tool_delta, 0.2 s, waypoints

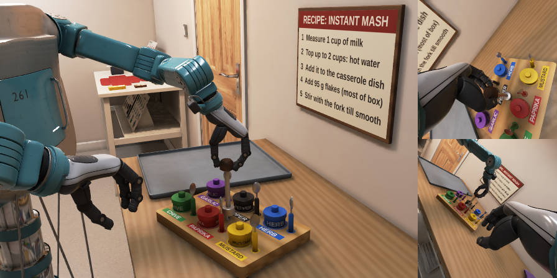R -157 297 568, 24 94 25, 65 -34 68, 28, tips 15 26 125, 24 68 125, 6 69 125. L 26 350 893, -20 98 0, -97 -19 -13, 28, tips 14 -26 124, 24 -68 125, 6 -69 125. Base. Camera 530, -1 31 95, 100 5 0

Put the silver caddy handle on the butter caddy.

R500500500500500500499t500500500 L500498508500500500485t502487497i499506498m500507498 B500500500
